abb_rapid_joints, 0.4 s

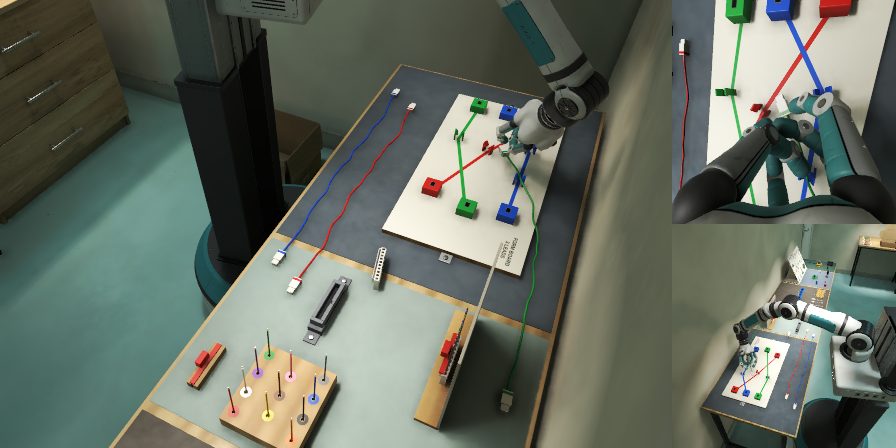R joints 17 75 59 24 74 31, 634 -71 848, -28 49 -83, 41 -72 -56, 22, tips 0 29 99, 22 -6 146, 6 -13 116, -5 -14 115, -21 -7 146. Torso joints 790. Base. Camera 511 -1080 1582, -19 65 -73, 96 28 -1
MoveAbsJ [16.7,75.1,58.7,23.7,73.6,31.0], vmax, fine, tool0;
g_MoveTo 22.2;
Set_thumb [0.0,28.5,98.6];
Set_index [21.5,-6.4,146.4];
Set_middle [5.8,-13.0,115.6];
Set_ring [-4.7,-13.7,115.0];
Set_little [-21.4,-6.7,146.3];
Set_torso [789.6];
Set_base [0.0,0.0,0.0];

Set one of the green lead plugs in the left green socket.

MoveAbsJ [16.6,78.1,58.1,23.2,72.0,29.8], vmax, fine, tool0;
g_MoveTo 27.1;
Set_thumb [0.0,28.3,100.4];
Set_index [22.1,-6.4,146.5];
Set_middle [-10.2,-14.6,99.3];
Set_ring [11.3,-15.6,97.2];
Set_little [-21.2,-6.7,146.4];
Set_base [-0.2,-0.1,0.0];
